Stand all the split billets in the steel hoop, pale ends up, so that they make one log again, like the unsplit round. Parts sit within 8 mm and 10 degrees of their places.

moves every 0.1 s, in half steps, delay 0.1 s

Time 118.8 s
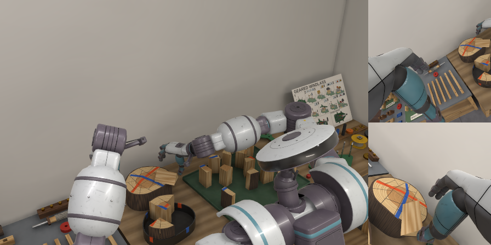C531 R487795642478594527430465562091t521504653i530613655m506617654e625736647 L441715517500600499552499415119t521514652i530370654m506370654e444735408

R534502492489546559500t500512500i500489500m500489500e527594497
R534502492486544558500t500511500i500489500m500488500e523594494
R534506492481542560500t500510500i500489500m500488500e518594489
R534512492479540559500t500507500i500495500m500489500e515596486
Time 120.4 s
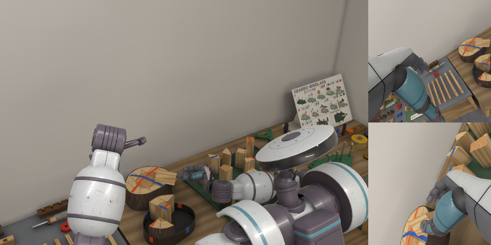C531 R500806638407516534537529588050t521523653i530593655m506593654e644810627 L440715517500600499552499415119t521514652i530370654m506370654e444735408

R504520503480502533500e514616389
R504532503486502524500e511590404
R502542500494502511500e510558431
R500534500e507532463
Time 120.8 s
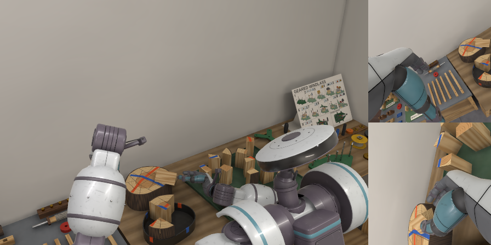C531 R500811638406504533531546583050t521523653i530593655m506593654e647833607 L440715517500600499552499415119t521514652i530370654m506370654e444735408

R500514500500500502500
hold
hold
R481502505502500500500e480516484
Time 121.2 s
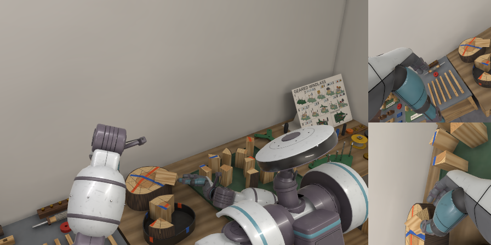C531 R501815638406503533531547583050t521523653i530593655m506593654e648837602 L440715517500600499552499415119t521514652i530370654m506370654e444735408

R463504512504500503500e461530467
R459504513e455536455
R500502500500500500500
hold
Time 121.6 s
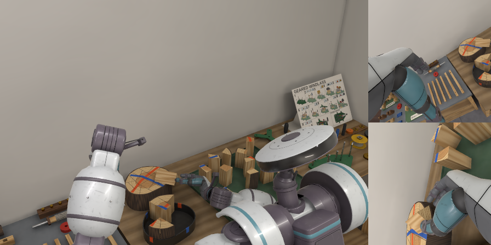C531 R497815639406502533530546584050t521523653i530593655m506593654e645839599 L440716517501600499552499415119t521514652i530370654m506370654e444735408

hold
hold
hold
R499494508496494487500e495496507
R495488515492488476500e485490514
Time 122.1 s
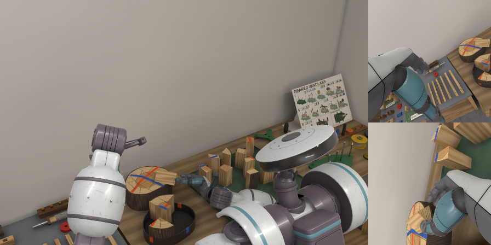C531 R497815639406502533530546584050t521523653i530593655m506593654e645839599 L440715517500600499552499415119t521514652i530370654m506370654e444735408

R489484516489484470500e476486520
R482490511489482470500e468488519
R476498508493488481500
R474504508497494491500
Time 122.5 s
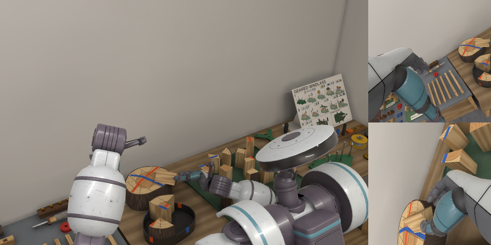C531 R495813641405522523530546584050t521523653i530593655m506593654e641837602 L440715517500600499552499415119t521514652i530370654m506370654e444735408

R483506505499498496500
hold
hold
hold
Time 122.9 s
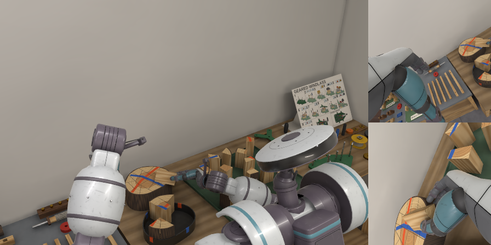C531 R492814642405526520530546584050t521523653i530593655m506593654e637836604 L440715517500600499552499415119t521514652i530370654m506370654e444735408

hold
R498500498e508480524
Re516458548
Re518446558
Re516446556
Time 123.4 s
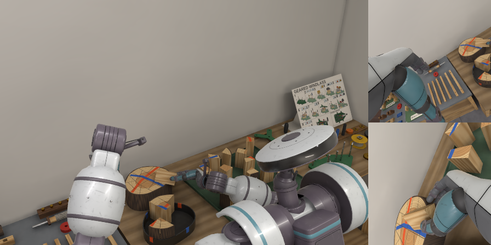C531 R491814642405526520530546584050t521523653i530593655m506593654e638832608 L440715517500600499552499415119t521514652i530370654m506370654e444735408

R500500500e515444553
Re513442551
Re510440548
Re509446542
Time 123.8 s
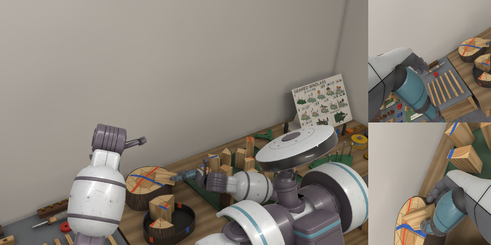C531 R492814642405526520530546584050t521523653i530593655m506593654e641821619 L440715517500600499552499415119t521514652i530370654m506370654e444735409

hold
hold
hold
hold
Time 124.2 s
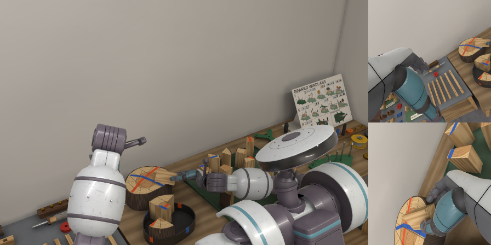C531 R492814642406526520530546584050t521523653i530593655m506593654e642814624 L440715517500600499552499415119t521514652i530370654m506370654e444735408

Rt500503500i500497500m500497500
Rt500505500i500495500m500495500
Ri500495500
Rt500504500i500495500m500495500
Rt500504500i500495500m500495500
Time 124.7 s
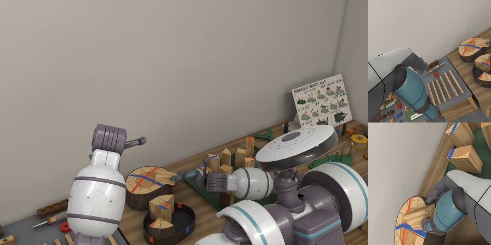C531 R492814642406526520530546584041t521527653i530588655m506588654e642814624 L440715517500600499552499415119t521514652i530370654m506370654e444735408

Ri500495500m500495500
Rt500504500i500495500m499500500
Rt500499500i500495500m500501500
Rt500505499i500497499m500498499
Rt501510498i500495499m501495499
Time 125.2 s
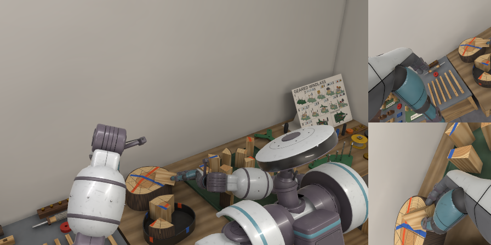C531 R492814642406526520530546584035t522529654i530583655m505586655e642814624 L440715517500600499552499415119t521514652i530370654m506370654e444735408

R500496500t501512498
R500486500t501513497i500495498
R500472500504500499500i500494498e492508497
R500462500517500495500t501512497i500493498m500493498e486518487
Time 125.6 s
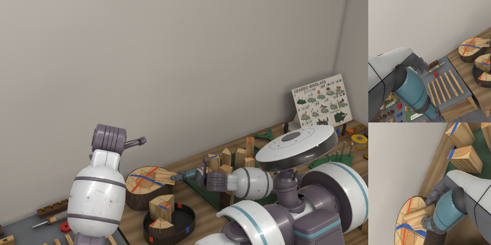C531 R492813642406526520530546584032t522531653i530581655m506585655e642814624 L440715517500600499552499415119t521514652i530370654m506370654e444735408

R498460498530500489500t501512498e481526480
R499462496543500487500t501514497i499492498m500492498e480532474
R499472496549500484500t501515497i499491498m501492498e484532475
R500480498554502483500t501517496m501491498e492514490
